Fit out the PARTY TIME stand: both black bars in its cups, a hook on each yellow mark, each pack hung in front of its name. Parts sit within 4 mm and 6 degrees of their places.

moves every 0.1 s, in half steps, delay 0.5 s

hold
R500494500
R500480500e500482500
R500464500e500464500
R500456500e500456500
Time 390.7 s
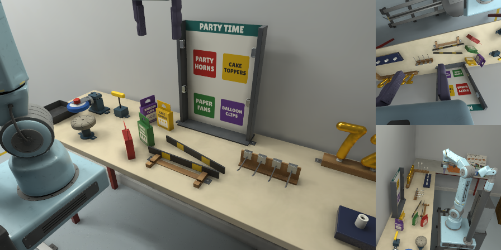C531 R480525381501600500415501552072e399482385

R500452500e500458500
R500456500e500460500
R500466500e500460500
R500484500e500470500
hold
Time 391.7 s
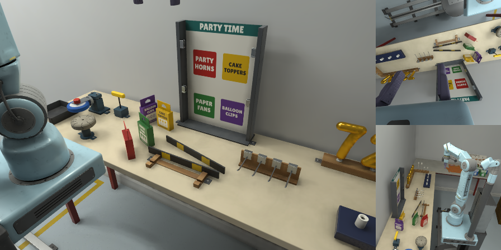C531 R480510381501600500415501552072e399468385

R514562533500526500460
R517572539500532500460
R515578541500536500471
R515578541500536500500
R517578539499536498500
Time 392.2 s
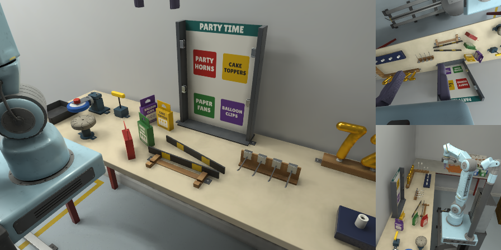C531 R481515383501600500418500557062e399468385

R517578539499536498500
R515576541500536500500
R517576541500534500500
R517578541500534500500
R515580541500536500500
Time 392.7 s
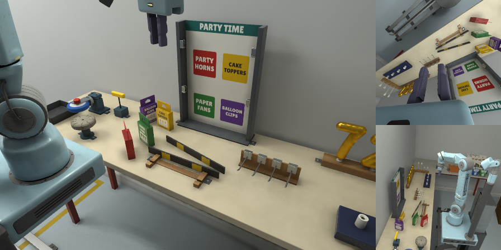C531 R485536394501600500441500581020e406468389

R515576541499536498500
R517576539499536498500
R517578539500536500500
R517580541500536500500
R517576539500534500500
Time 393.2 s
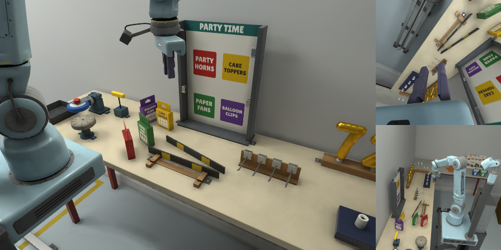C531 R490558406500600500471500596020e417471398

R517576539500534500500
R517578541500536500500
R517578541499536498500
R517578541499534498500
R517578539500534500500
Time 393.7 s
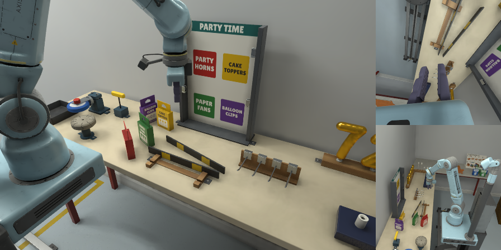C531 R494577416500600500501500600020e429475407

R517578539500536500500
R517578541500536500500
R517578541500534500500
R517578539499534498500
R515584535499530498500
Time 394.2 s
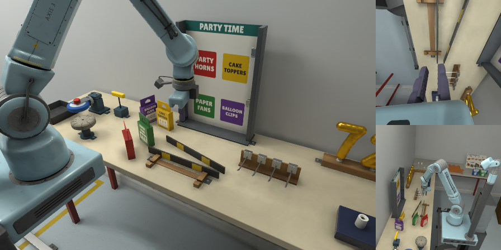C531 R499601428500600499537501593020e446489425

R511582528502524499500
R506570515502514499500
R502550506
R500526500
R500506500500500500500
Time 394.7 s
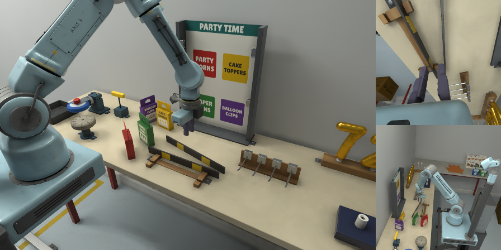C531 R504623439500600499565501576020e457505439

hold
hold
hold
hold
hold
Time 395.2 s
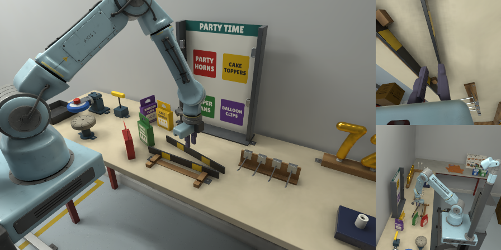C531 R504635441500600500569500572020e463514442

R503512501
R505524502502500499500
R506536504
R503538503
R500534500
R499522498
R499510498
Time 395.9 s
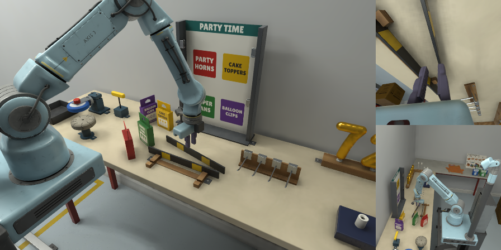C531 R505636442500600500569500572020e464516442

R500502500
hold
R500500500500500500486
hold
hold
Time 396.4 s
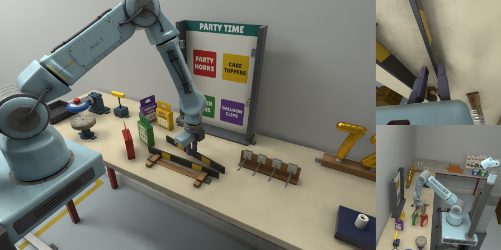C531 R505644442500600501569500572020e468521442

hold
hold
hold
R500500500500500500497
hold
hold
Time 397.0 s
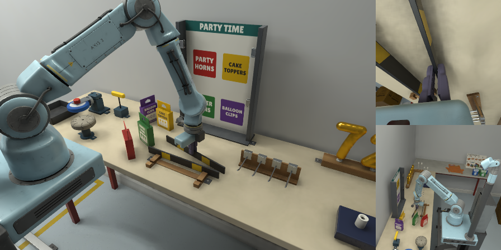C531 R505644442500600501569500572006e468521442

hold
hold
R500482500
R500460500
R501442504
R506436511500498500500
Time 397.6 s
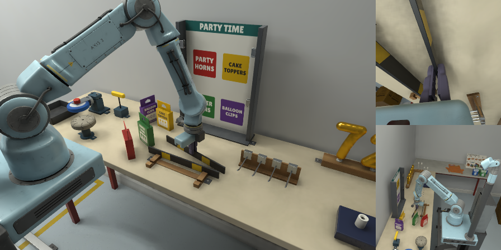C531 R505644442500600501569500572005e468521442

R516432526501494497500
R524428542503492497500
R529426553505490496500
R529426555505490496500
R532424556505490496500
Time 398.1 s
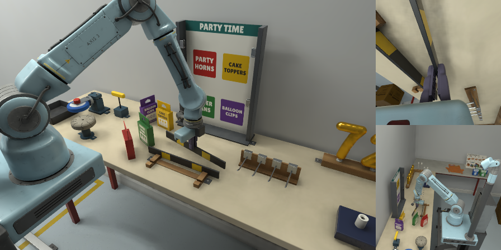C531 R505635442500600501569499572005e463514442

R532422556505488496500
R530422557505488496500
R533426558505490496500
R536440561505492496500
R535460559503494497500
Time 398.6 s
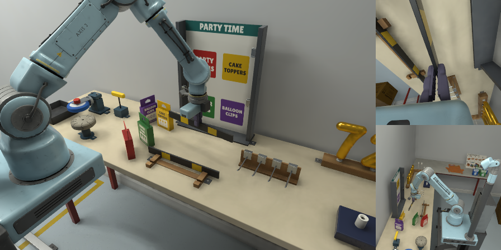C531 R512615455503600504563495577005e454506443

R530480551
R523494538
R514502520
R505500507
hold
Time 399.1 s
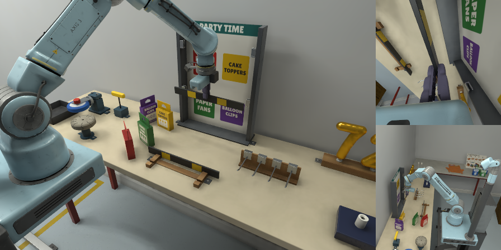C531 R520597471506599509555489583005e451505445

hold
hold
hold
hold
R505500507
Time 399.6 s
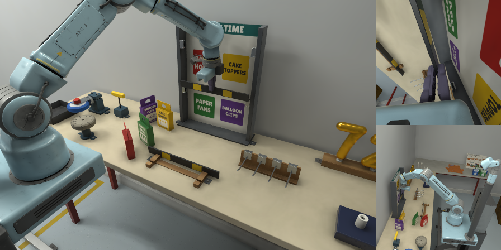C531 R524595478506599509555489583005e453509447

R510500515
R508500516
R502498512
R502498512500498500500
R507500512500496500500
R509502512500494500500
R507502508
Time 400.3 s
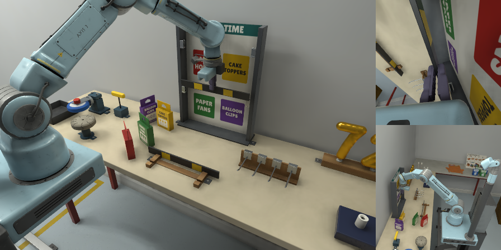C531 R526595480506599509555489583005e454510448

R506504504500498500500
R502508499
R499508496
R497506497
R499508498
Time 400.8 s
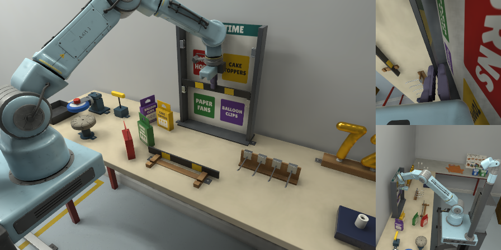C531 R527595483506599509552489585005e455513449

R500512500
R501518502
R501520504
R501528504
R501534504
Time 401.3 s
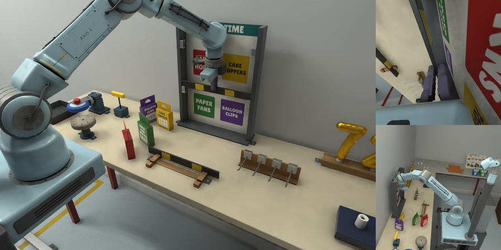C531 R527598483506599509552489585005e456514450

R501528502
R501520502500500500500
hold
hold
hold
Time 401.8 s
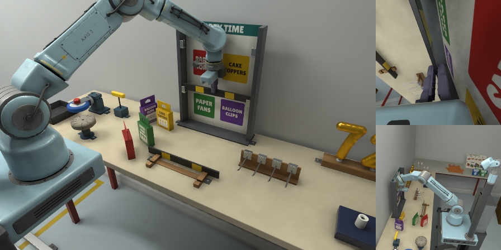C531 R528601483506599509552490585006e457516451

hold
hold
R501506502502500499512
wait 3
R500490500
R500472500
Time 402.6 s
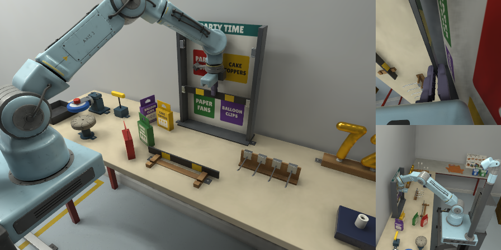C531 R528603483505600508552491585006e457517451

R499460496
R495460491498500501500
R485472478
R471486457
R461504436501500504503
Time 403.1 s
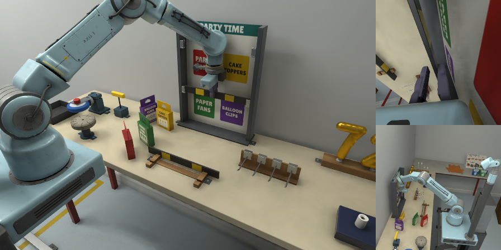C531 R528602483506599509552490585018e457516451

R452522424501500508503
R452536422502500510503
R450546425502500512500
R451548426503500514500
R452550428503500514500
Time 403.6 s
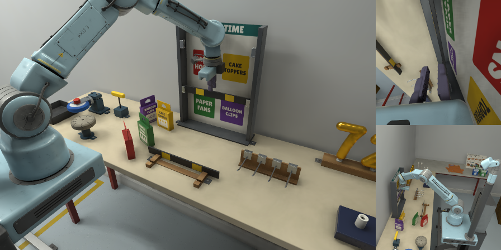C531 R523595476505600508552490585018e452507446

R451550426503500514500
R451550426503498514500
R453550426503498514500
R452550424502500516500
R456554433503500514500
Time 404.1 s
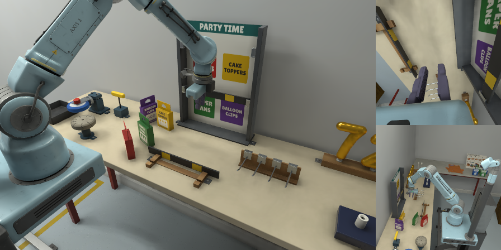C531 R511606456495599510552494585021e455501436

R466560449502500510500
R478560465500500506500
R489552483
R496532495
R498514501
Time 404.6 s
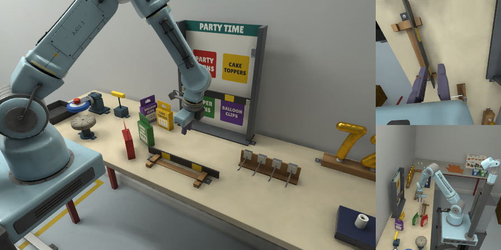C531 R498620435482597513552499585021e464503425

hold
R502500499
hold
hold
hold
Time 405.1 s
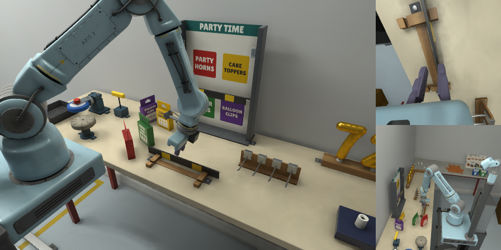C531 R494633429478597514552500585021e471510423

hold
R502520499
R502540499
R501544497
R497538497
R497522499
hold
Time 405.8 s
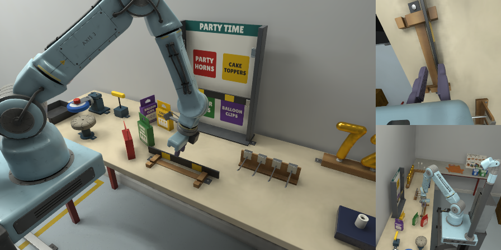C531 R494635429478597514552500585021e472511423

hold
R500500500500500500485
hold
hold
hold
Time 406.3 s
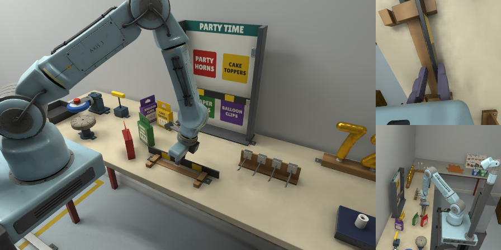C531 R494643428478597514552500585021e477517422

hold
hold
R500480500500500500497
R500458500
R503440503
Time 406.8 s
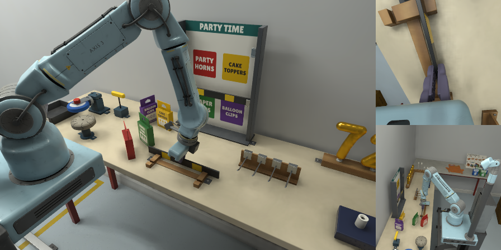C531 R494643428478597514552500585006e477517422

R508430510
R515422524
R522416537502500499500
R526414541502502499500
R529412543502502499500
R529410544
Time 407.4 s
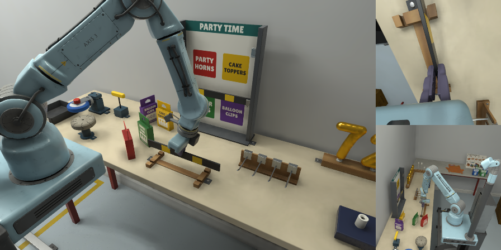C531 R495631429478597514552500585005e470509423

R528414545502500499500
R528412545502502499500
R527412543
R529412543502500499500
R529414544502500499500
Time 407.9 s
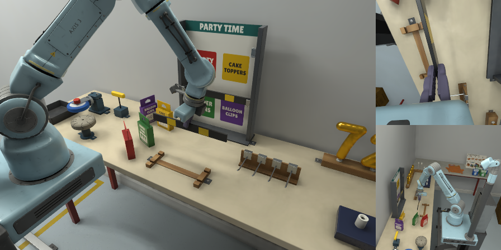C531 R501607440479597515553499585005e458498426

R529414544501502497500
R528410545
R528412545502500499500
R529412544
R529414544502502499500
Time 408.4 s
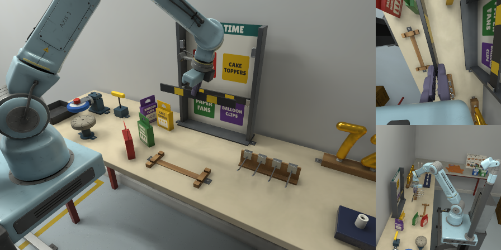C531 R509583452479597516554497584005e451493426

R529416544504502499500
R531434548
R535454553
R532476550
R523494538
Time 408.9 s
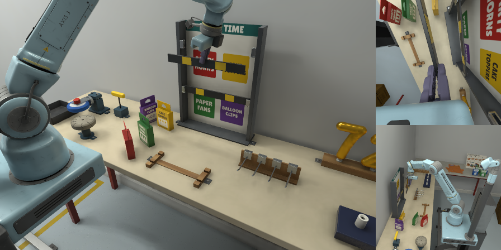C531 R516558464481597517555496583005e451493428

R512500521
hold
R500498500
hold
hold
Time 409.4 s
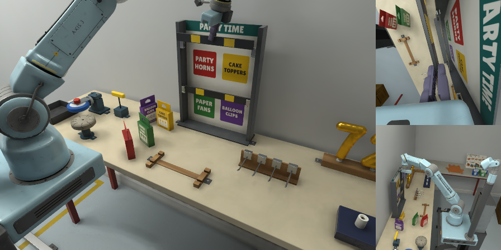C531 R524547477481596518555495583005e460504433

hold
hold
R505498507
R507498514
R506500515
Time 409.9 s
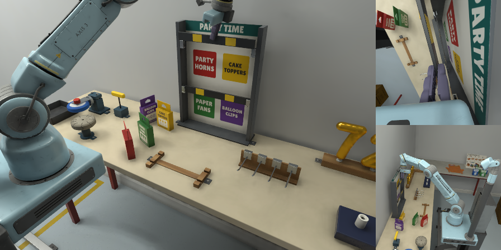C531 R524547478481596519555495583005e460505434

R502500512
R502498512
R507500512502498499500
R509502512502496499500
R507502508500494500500
R506506504
